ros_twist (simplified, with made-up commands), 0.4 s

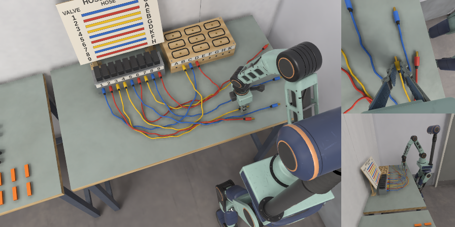R 394 2 23, -1 -20 -98, -100 3 1, 14. Base. Camera -152 506 1295, 44 -12 -89, -33 -95 -3

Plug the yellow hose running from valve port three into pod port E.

twist: {linear: {x: 0.007, y: 0.003, z: 0.056}, angular: {x: 0.00, y: 0.00, z: 0.17}}
gripper: {position: 0.000}
cmd_vel: {linear: {x: 0.000, y: 0.000}, angular: {z: 0.000}}
